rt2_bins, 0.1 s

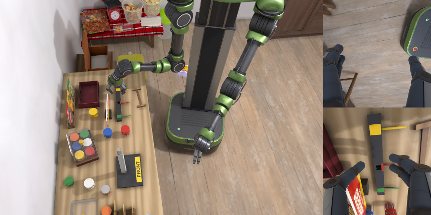R 274 -560 77, -1 0 -100, -25 97 0, 49, tips 0 -34 146, 12 32 147, -12 32 147. L 566 -19 -13, 0 0 -100, -100 0 0, 126, tips 0 75 145, 12 -74 147, -12 -74 147. Base. Camera 1348 -169 1561, -56 -5 -83, -13 99 3

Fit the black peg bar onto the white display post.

0 128 128 127 128 128 128 156 128 128 128 128 128 128 128 128 128 128 128 128 128 128 128 0 128 128 128 128 128 128 128 128 128 128 128 128
